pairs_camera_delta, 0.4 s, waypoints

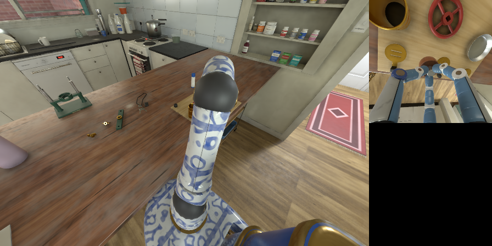R 173 -113 747, 12 54 84, 80 -55 24, 12, tips 0 -13 144, 14 5 146, -14 5 146. Base. Head -46 46. Camera 556, 0 -70 -72

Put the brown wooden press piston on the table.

position x=-24 y=-23 z=-24 rotation rx=-0.1 ry=-2.1 rz=-2.1 grip=-12 thumb thumb_x=+0 thumb_y=+8 thumb_z=-4 index index_x=-16 index_y=-6 index_z=-9 middle middle_x=+16 middle_y=-5 middle_z=-8 | base forward=+0 left=+0 turn_left=+0.0 | head pan=+0.2 tilt=+0.0
